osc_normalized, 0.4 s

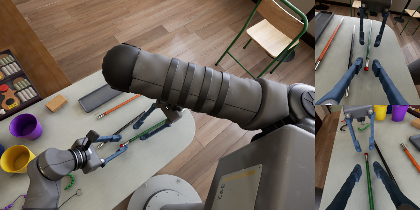R 346 -181 43, 41 71 -57, 86 -51 0, 34. L 390 -105 44, -41 -69 -60, -86 51 0, 26. Camera 269 58 763, 9 -46 -89, -89 -43 13

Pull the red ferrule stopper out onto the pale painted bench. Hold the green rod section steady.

[0.001, 0.002, -0.093, 0.000, 0.000, 0.000, 0.58, -0.010, -0.006, -0.093, 0.000, 0.000, 0.000, 0.57]
